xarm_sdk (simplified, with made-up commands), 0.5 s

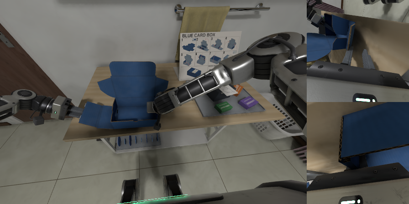R 456 -55 25, 54 7 -84, -1 100 7, 9. L 433 288 55, 1 -79 -61, -1 61 -79, 29. Base. Head -6 49. Camera 117 -8 474, 66 -7 -75, -10 -100 0
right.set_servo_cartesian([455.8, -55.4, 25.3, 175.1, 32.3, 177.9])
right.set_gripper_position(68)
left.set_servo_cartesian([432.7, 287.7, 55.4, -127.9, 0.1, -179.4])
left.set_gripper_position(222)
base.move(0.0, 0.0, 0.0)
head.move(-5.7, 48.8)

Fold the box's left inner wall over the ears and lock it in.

right.set_servo_cartesian([455.9, -52.6, 23.2, 180.1, 33.0, 180.8])
right.set_gripper_position(0)
left.set_servo_cartesian([433.7, 224.7, 96.2, -122.1, 0.1, -179.4])
left.set_gripper_position(576)
base.move(-0.1, 0.0, 0.0)
